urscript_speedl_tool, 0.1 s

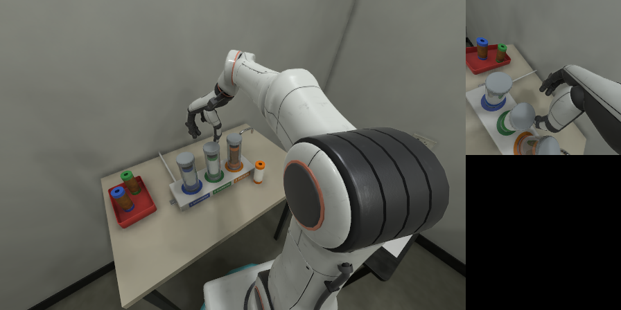R -105 403 558, 0 100 -1, -85 1 52, 70, tips 14 23 176, 34 114 178, 9 115 178, -14 58 93, -30 55 84. Camera 609, 0 67 74, 100 0 0

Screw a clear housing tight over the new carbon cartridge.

speedl(in_tool([0.014, -0.026, -0.004, 0.00, 0.00, 0.00]), a=5)
rq_move(106)
set_thumb([0.014, -0.005, 0.001])
set_index([0.000, 0.000, 0.000])
set_middle([0.000, 0.000, 0.000])
set_ring([0.000, 0.000, 0.000])
set_little([0.000, 0.000, 0.000])
